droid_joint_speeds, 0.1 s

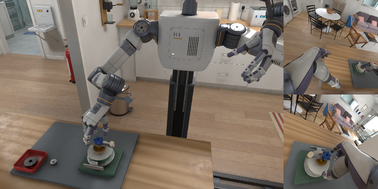R joints 36 39 -32 107 15 -91 58, 610 -295 130, 13 -4 -99, 88 -45 14, 49, tips 15 3 124, 15 91 126, 7 43 74, -10 40 65, -21 39 59. L joints 68 57 -27 126 81 -89 96, 478 176 425, 10 -73 -67, -94 -30 18, 96, tips 15 12 123, 21 -106 124, 4 -106 125, -13 -107 122, -28 -104 102. Torso joints 777. Base. Camera 1140 15 702, -82 -20 -54, -22 97 -1

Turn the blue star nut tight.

[-0.22, 0.34, 0.12, 0.20, 0.37, 0.61, -0.44, 0.50, 0.000, 0.000, 0.000, 0.000, 0.000, 0.000, 0.000, 0.000, 0.000, 0.000, 0.000, 0.000, 0.000, 0.000, 0.000, 0.00, 0.01, 0.00, 0.00, 0.00, 0.00, 0.00, 0.00, 0.000, 0.000, 0.000, 0.000, 0.000, 0.000, 0.000, 0.000, 0.000, 0.000, 0.000, 0.000, 0.000, 0.000, 0.000, 0.000, 0.000, 0.000, 0.00]
